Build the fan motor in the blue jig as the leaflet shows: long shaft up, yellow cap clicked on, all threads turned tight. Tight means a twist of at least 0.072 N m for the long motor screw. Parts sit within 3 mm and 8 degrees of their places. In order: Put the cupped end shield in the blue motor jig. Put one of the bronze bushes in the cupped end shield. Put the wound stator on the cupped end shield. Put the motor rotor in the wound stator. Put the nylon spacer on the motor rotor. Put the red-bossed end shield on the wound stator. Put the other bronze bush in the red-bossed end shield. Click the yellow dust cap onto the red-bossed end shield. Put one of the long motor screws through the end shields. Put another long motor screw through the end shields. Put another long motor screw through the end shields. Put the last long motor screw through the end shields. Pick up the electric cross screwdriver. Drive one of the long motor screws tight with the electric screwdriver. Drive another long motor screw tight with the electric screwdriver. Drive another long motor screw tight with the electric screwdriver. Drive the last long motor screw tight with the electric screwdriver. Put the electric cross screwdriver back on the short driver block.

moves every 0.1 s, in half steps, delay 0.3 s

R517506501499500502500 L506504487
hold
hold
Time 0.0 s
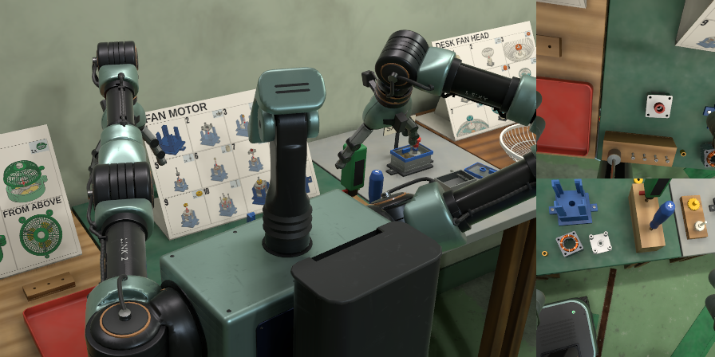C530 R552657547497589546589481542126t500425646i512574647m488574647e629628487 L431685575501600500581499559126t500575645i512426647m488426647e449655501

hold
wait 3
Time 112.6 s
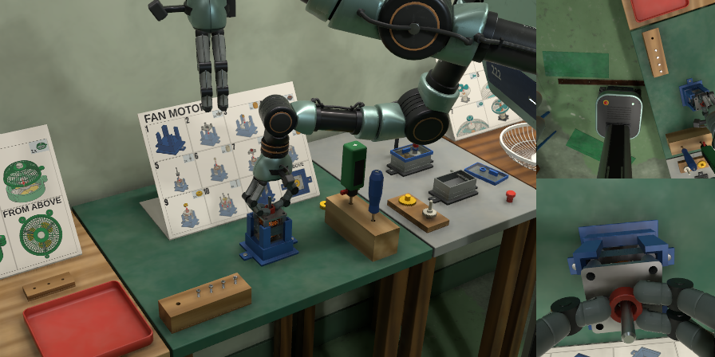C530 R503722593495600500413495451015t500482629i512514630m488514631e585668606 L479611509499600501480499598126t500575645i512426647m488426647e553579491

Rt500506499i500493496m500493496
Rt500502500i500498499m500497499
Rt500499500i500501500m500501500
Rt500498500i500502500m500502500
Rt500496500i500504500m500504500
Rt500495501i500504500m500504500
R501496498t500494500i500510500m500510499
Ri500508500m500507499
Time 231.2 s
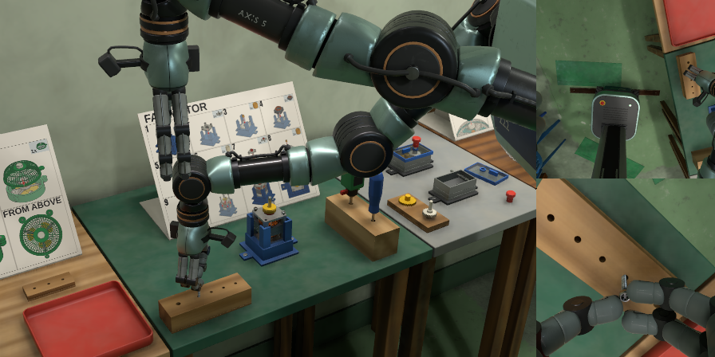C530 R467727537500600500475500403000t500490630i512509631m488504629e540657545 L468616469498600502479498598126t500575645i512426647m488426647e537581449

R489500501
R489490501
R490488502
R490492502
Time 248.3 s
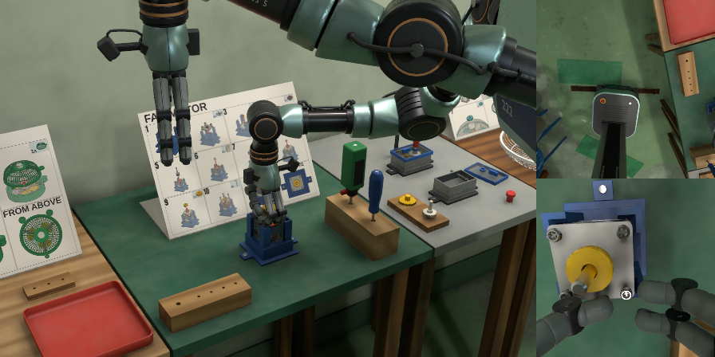C530 R500721584500600500552500414018t500481630i512518631m488516630e574659588 L469611468499600502478498598126t500575645i512426647m488426647e537575449

L468506513498500496500
L456484512500500503500
L468496510498502496500
R493504505 L471508510498502493500
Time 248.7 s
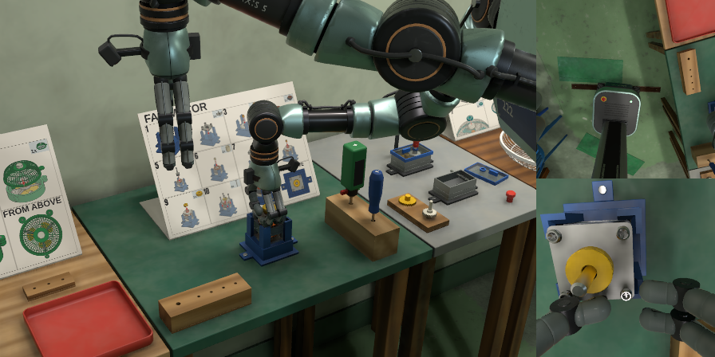C530 R500721584500600500552500414020t500481630i512518631m488517631e574659588 L469612469499600502478498598126t500575645i512426647m488426647e537577449

R493504505 L464498512498500499500
R493500505
R493498505 L464502512
R493490505 L450464534512508508500
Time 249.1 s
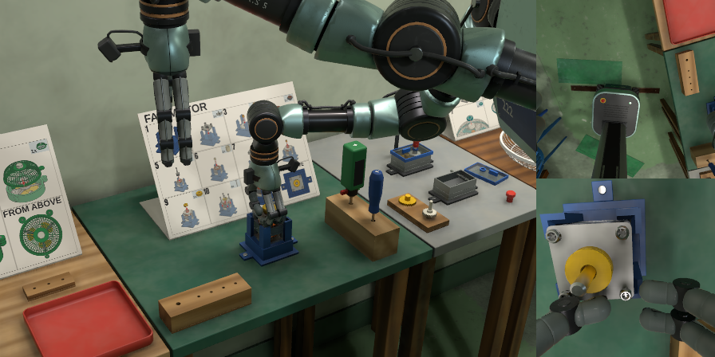C530 R500720584500600500552500414020t500481630i512518631m488517631e574659588 L469610468498600502478498598126t500575645i512426647m488426647e537575449

R493482505 L471510512498502493500
R492472506 L473520498
R492468506
R490472505 L468516507498500493500
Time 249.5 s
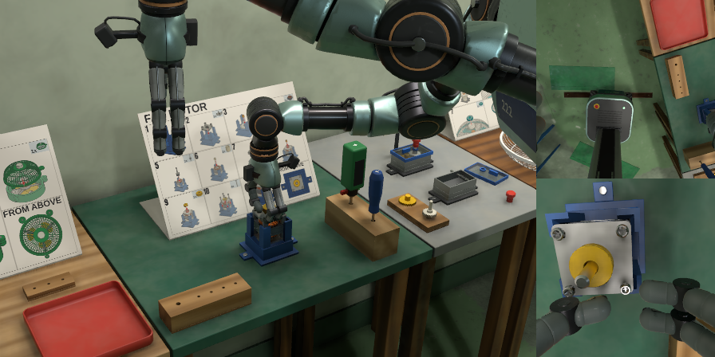C530 R500717584500600500552500414020t500481630i512518631m488517631e574658590 L468608470496600504480495598126t500575645i512426647m488426647e537573449

R493482505 L463518513498500499500
R490494505 L456478512500500503500
L469496508498500496500
L477512509
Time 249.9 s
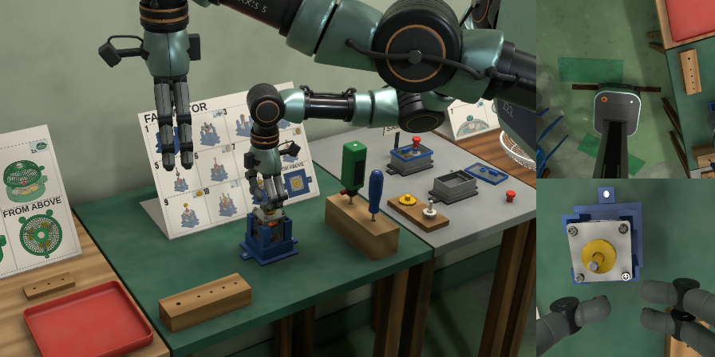C530 R500710585500600500552500414020t500481630i512518631m488517631e573656592 L468612469498600502479498598126t500575645i512426647m488426647e536578449

L466496513500500497500
L445448534514508512500
L458496512498500499500
L473516498
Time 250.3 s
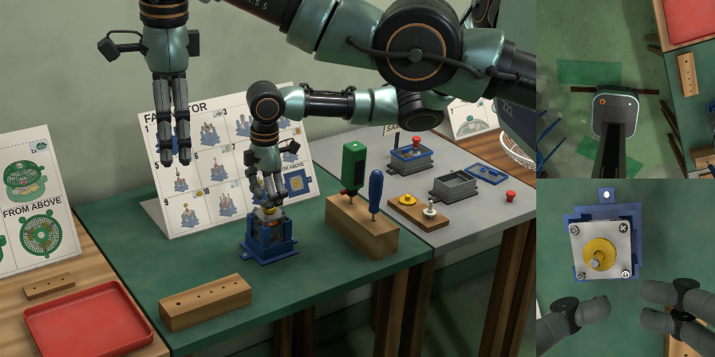C530 R500710584500600500552500414020t500481630i512518631m488517631e573656593 L469610468499600502478498598126t500575645i512426647m488426647e537575449

L452478525506504505500
L458490509500500500500
L473514498492498491500
L468518504
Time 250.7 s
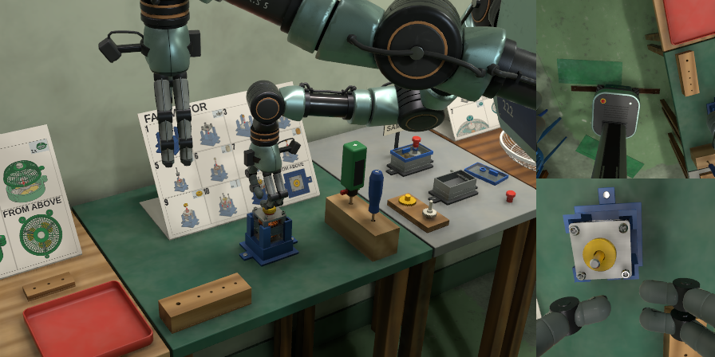C530 R500710584500600500552500414020t500481630i512518631m488517631e573656592 L467608470495600505480494598126t500575645i512426647m488426647e537573449

L461494512
L473532511498500490500
L468506510498500496500
L456476512500500503500
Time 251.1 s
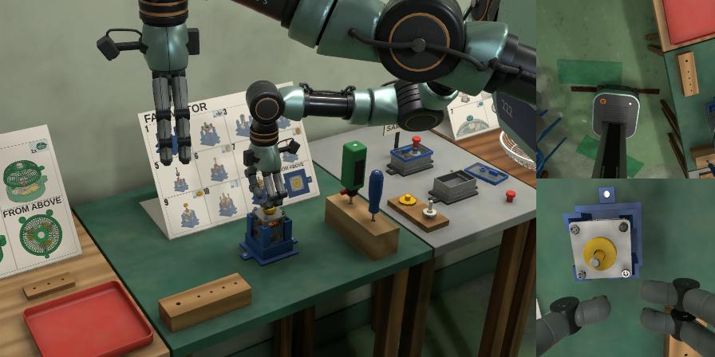C530 R500710584500600500552500414020t500481630i512518631m488517631e573656592 L469610468499600502479498598126t500575645i512426647m488426647e537574449

L467490508498500499500
L467504511498500496500
L461494512
hold
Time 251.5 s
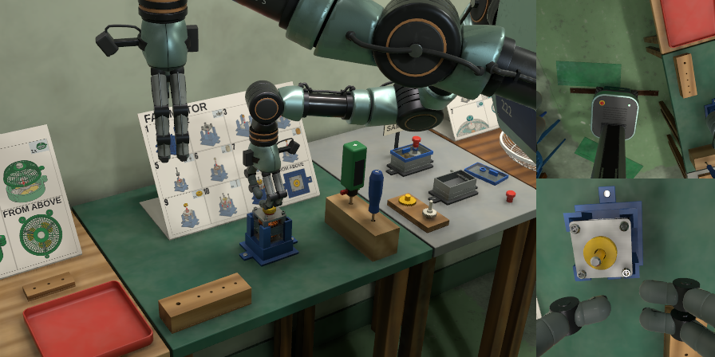C530 R500710584500600500552500414020t500481630i512518631m488517631e573656592 L469611468499600502478498598126t500575645i512426647m488426647e537575449

L458496512
L461496512
hold
L464494512
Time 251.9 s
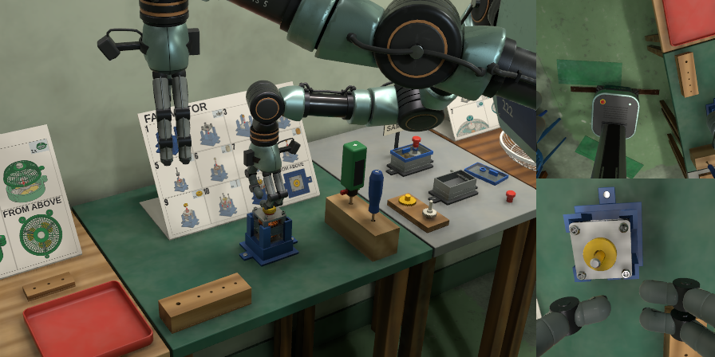C530 R500710584500600500552500414020t500481630i512518631m488517631e573656592 L469611468499600502478498598126t500575645i512426647m488426647e537574449

L461492512
R492504506502502501500t500497500i500504500m500504500
R492490504503504505500t500489500i500512500m500512500
R490474502502506510500t500484504i500520508m500520508 L460494513
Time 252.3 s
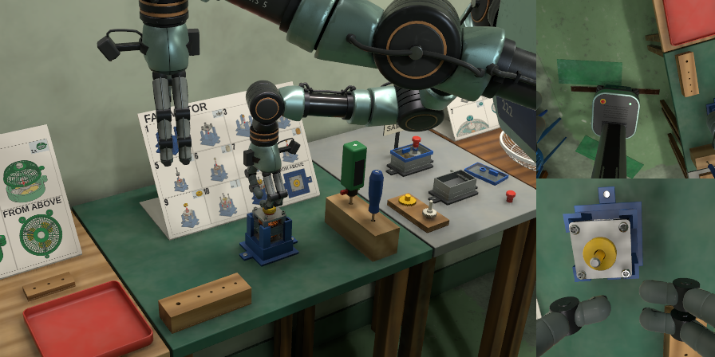C530 R500710584500600500552500414020t500481630i512518631m488517631e573656592 L468610468498600502478498598126t500575645i512426647m488426647e537575449

R487452500503510515500t500483509i500518510m500518510
R485434496504516519500t500488509 L467498511500502497500
R485420490505520525500i500505504m500505504
R485412487505522525500 L460492510500500500500
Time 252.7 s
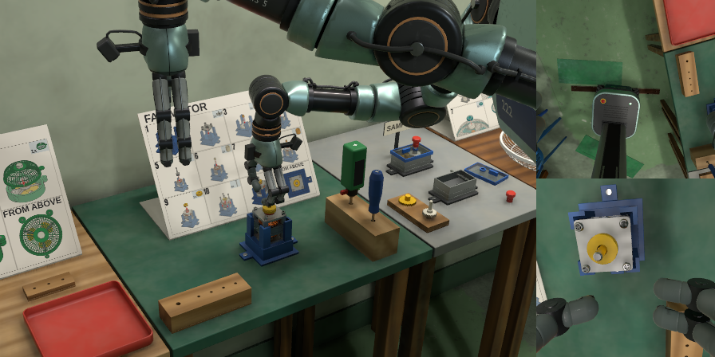C530 R499703584494600502548505412051t500466634i512535638m488535638e575654596 L469611468499600501478498598126t500575645i512426647m488426647e537574449

R483418486503520524500t500498501 L469506508497500495500
R483430489502516523500t500500499 L467506511498500496500
R484452491501512517500t500500499 L445456534512508510500
R481470494501508511500t500499500 L466502513498502496500
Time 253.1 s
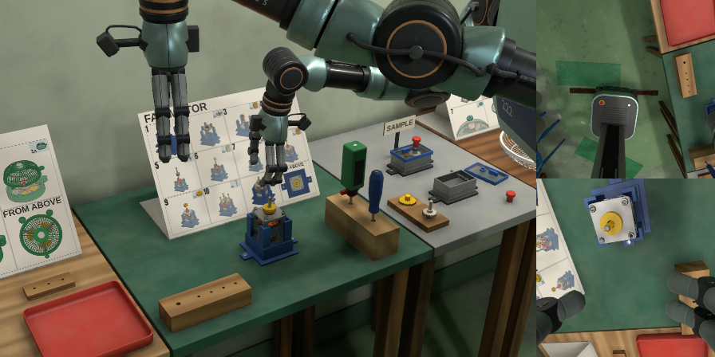C530 R498683581476597508532516406064t500459640i512540641m488540641e578646606 L469610468498600502479498598126t500575645i512426647m488426647e537575449

R481486497t500499501 L455476522505504504500
L465518502494496492500
L481550494489496482500
L459520518505504494500
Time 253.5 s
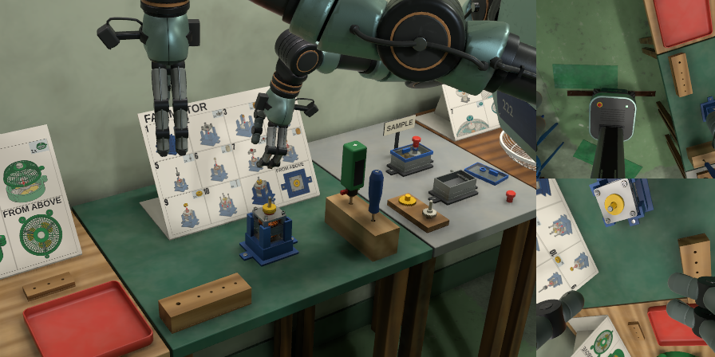C530 R498677580470595509527517405064t500458640i512540641m488540641e578640611 L468609470496600505481494598126t500575646i512426647m488426647e537573449

R480506502 L451470511500500506500
L465476504493496502500
L467500508
L467500511498500496500
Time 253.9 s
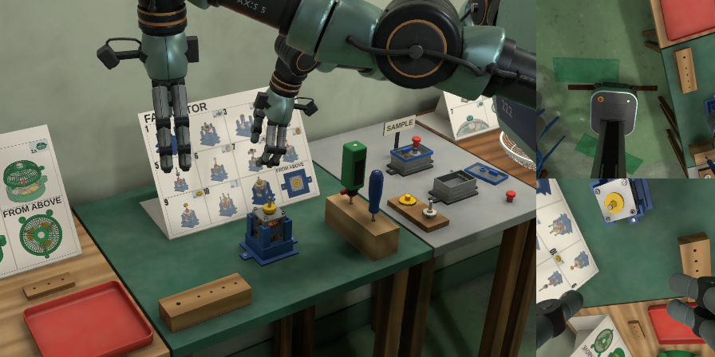C530 R498676580470595509527517405064t500458641i512540641m488540641e578640611 L468610469498600503480496598126t500575645i512426647m488426647e537574449

L446458533512508510500
L457496511501500498500
L477526496492498488500
L475534502492498488500
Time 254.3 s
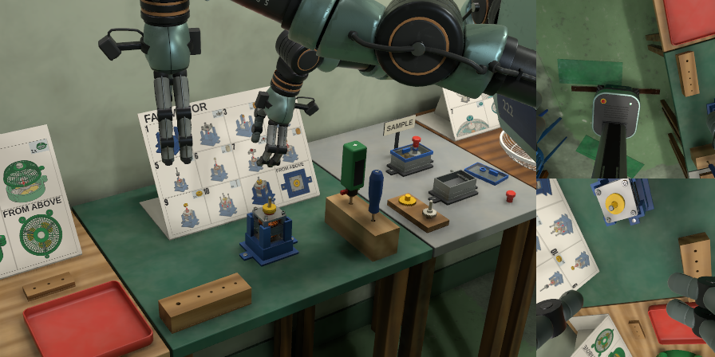C530 R498676580470595509527517405064t500458641i512540641m488540641e578640611 L468608470496600505480494598126t500575645i512426647m488426647e537573449

L456484512499500502500
L467496511498500496500
L463494513498500499500
hold
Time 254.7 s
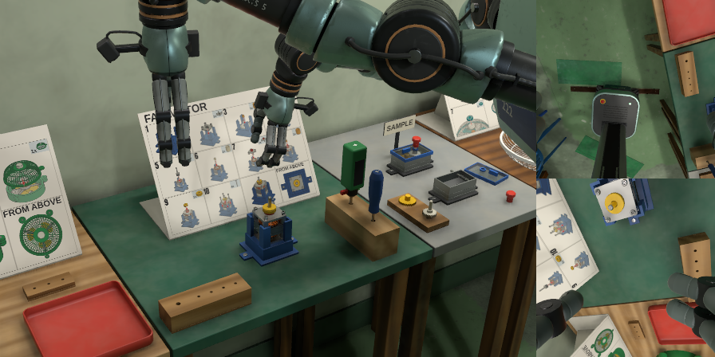C530 R498676580470595509527517405064t500458641i512540641m488540641e578640611 L468610468498600502478498598126t500575645i512426647m488426647e537574449

L461492512
L445452534514508512500
L460496510500500497500
L472520500
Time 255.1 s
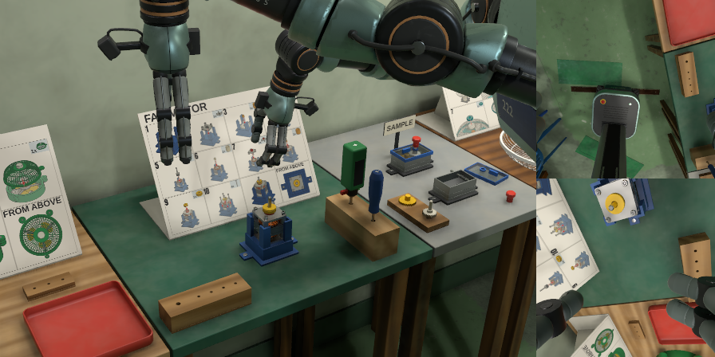C530 R498676580470595509527517405064t500458641i512540641m488540641e578640611 L469610469498600501478498598126t500575645i512426647m488426647e537575449

L482562500490498481500
L460510513498502499500
L443454517504500514500
L463468510499500502500
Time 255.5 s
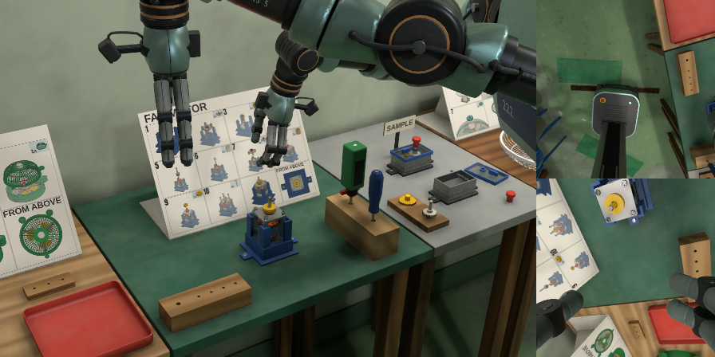C530 R498676580470595509527517405064t500458641i512540641m488540641e578640611 L470613468501600501478499598126t500575645i512426647m488426647e537576449

L486528504
L478530508
R482504500
R483504499
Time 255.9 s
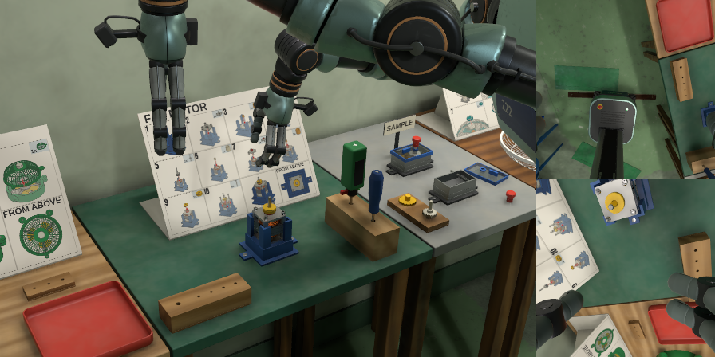C530 R498676580470595509527517405064t500458641i512540641m488540641e578640611 L469611469499600501478498598126t500575645i512426647m488426647e537576449

L461498512500500497500
L460492513
L461492512
L458492512
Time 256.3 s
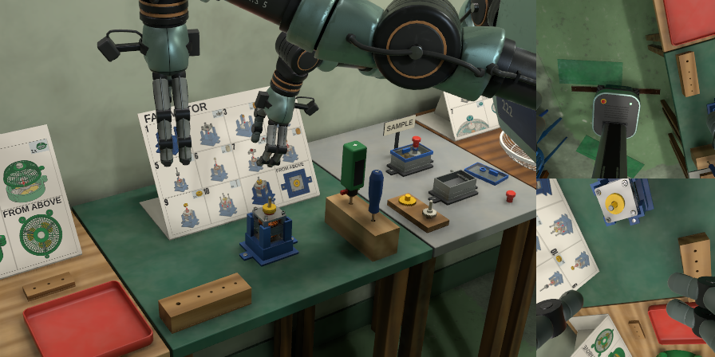C530 R498676580470595509527517405064t500458641i512540641m488540641e578639611 L469611468499600501478498598126t500575645i512426647m488426647e537574449

L461494512 B499501496
L463510513498502499500 B497505485
L449470517502502510500 B493511469
L474498509498500496500 B490516453
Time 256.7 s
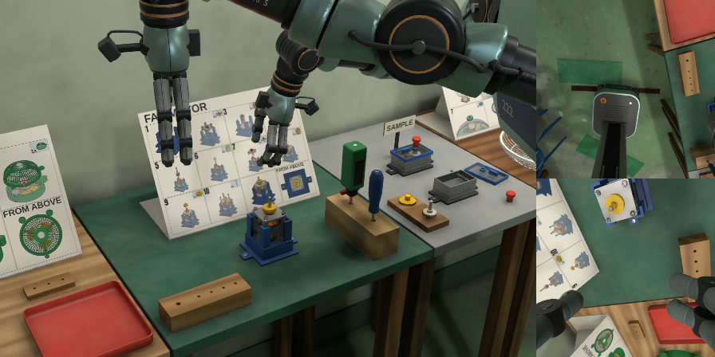C530 R499676580470595509527517405064t500458641i512540641m488540641e579639611 L469611469499600502479498598126t500575645i512426647m488426647e537574449

L490526502 B489520441
L485526506 B489523433
L475488505 B490524430
L482490490503502503500 B489525430
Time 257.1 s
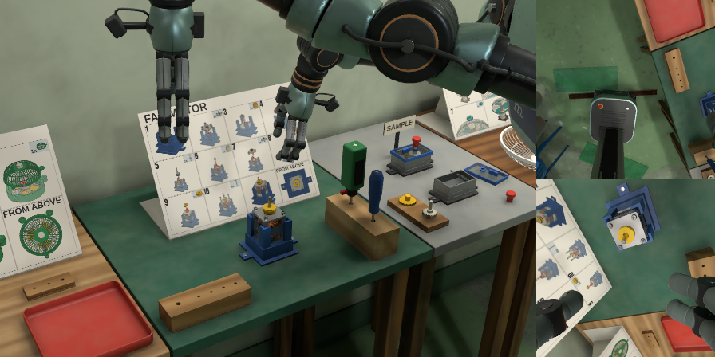C530 R516677591471595512514517403064t500458641i512540641m488540641e600639611 L472612484500600501491499600126t500575645i512426647m488426647e537577455

R499490470 L497484476503500503500 B488524432
R503494469 L499438502519508511500 B490522439
L495440493510504513500e538398514 B493517454
R483508486498498499500 L501506480494498498500e535420517 B494510472
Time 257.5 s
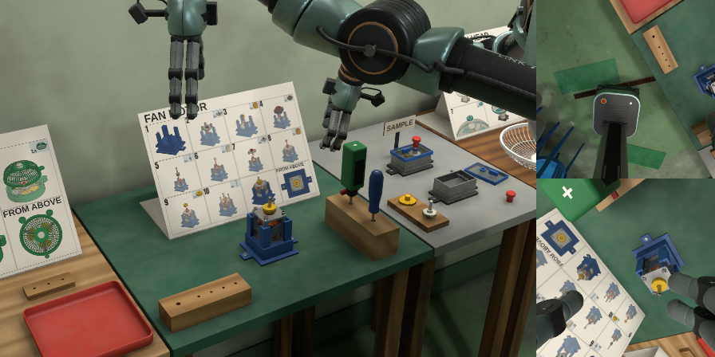C530 R542677603474595518495517402064t500458641i512540641m488540641e630638605 L475611509501600500511500599126t500575645i512426647m488426647e536581462

L505568475481496482500
R465520510 L490554502
R467520514 L479520522497500495500
L480496520502500501500
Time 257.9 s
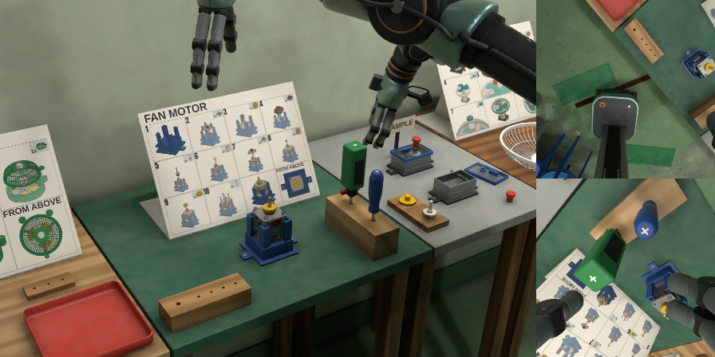C530 R558675600475595520486517402064t500458641i512540641m488540641e642639598 L484608512501600500521499598126t500575645i512426647m488426647e538570464

R488502492 L492490504503500503500
R493498484504500501500
L506496481
R489504485 L507502482498500499500
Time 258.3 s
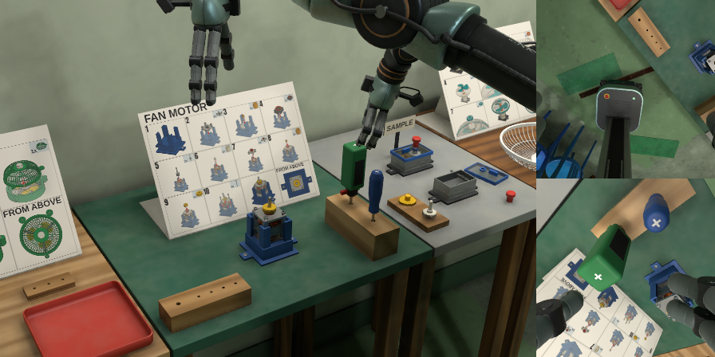C530 R555677605476595519486516402064t500458641i512540641m488540641e642639599 L481611517503600499521501598126t500575645i512426647m488426647e538569465

L504506493
hold
L487506510
R478514505500504500500
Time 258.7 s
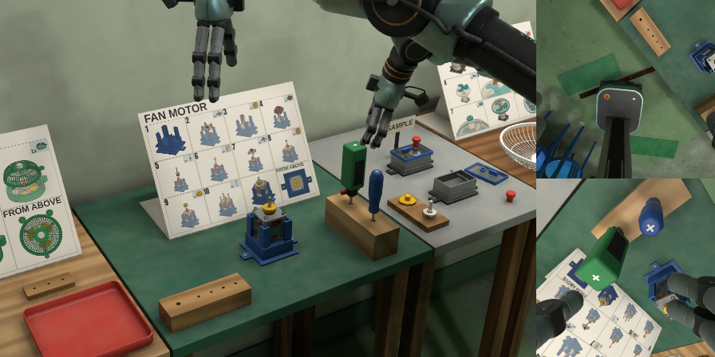C530 R557676602475595521486518403064t500458641i512540641m488540641e643639599 L484609513503600499521501598126t500575645i512426647m488426647e539568465

R480510499500510500500
R481506494500518503500 L493500499
R484506494499526507500
R487508494498532509500
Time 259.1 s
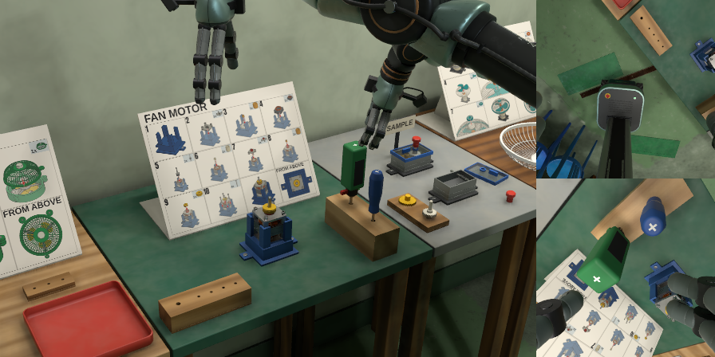C530 R556677604476595520483516403064t500458641i512540641m488540641e642640598 L483610515503600498521501598126t500575645i512426647m488426647e539569465

R485510496496536507500
R481510497495536509500
R482510500497536510500
R482512500497536510500
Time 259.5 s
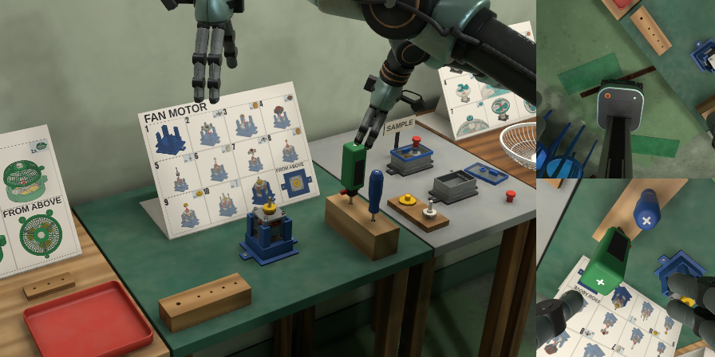C530 R556677603476594523462512408064t500458641i512540641m488540641e641643596 L483610514503600498521501598126t500575645i512426647m488426647e539568465

R482510500497538510500
R484508500497536510500
R487508497497536510500
R488508495497536513500
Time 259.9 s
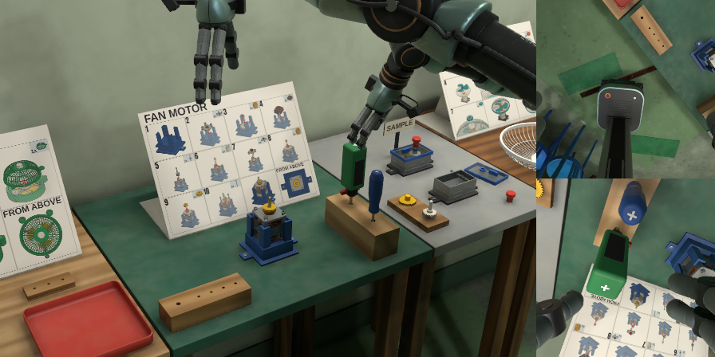C530 R555678604475593526436504424064t500458641i512540641m488540641e641646594 L483610514503600498521501598126t500575645i512426647m488426647e539569465

R488506495497536513500
R488506495497536513500
R485508496497536513500
R485508496497536513500
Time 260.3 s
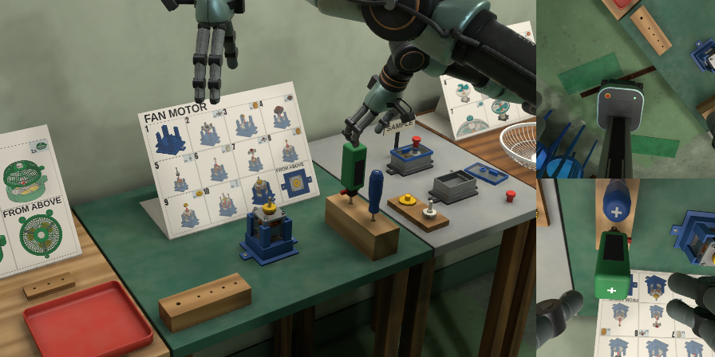C530 R555678604474592529420497440064t500458641i512540641m488540641e641647593 L483610514503600498521501598126t500575645i512426647m488426647e539568465

R487508497498536514500
R487508497497534516500
R487508497497534516500
R488506495497534516500
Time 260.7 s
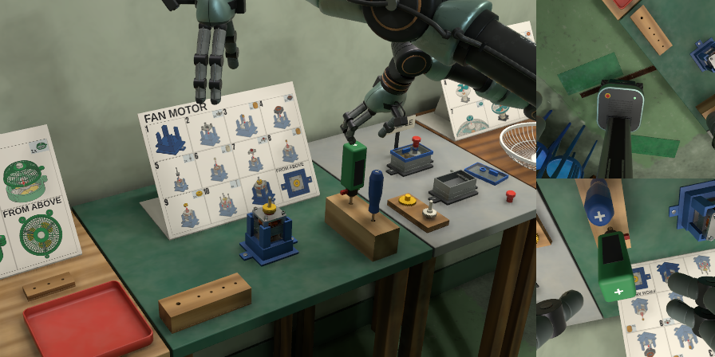C530 R555679604474591533408487464064t500458641i512540641m488540641e641649590 L483610514503600498521501598126t500575645i512426647m488426647e539568465

R488506495497534516500
R488508495496536517500
R488508495497536519500
R490508494497534519500
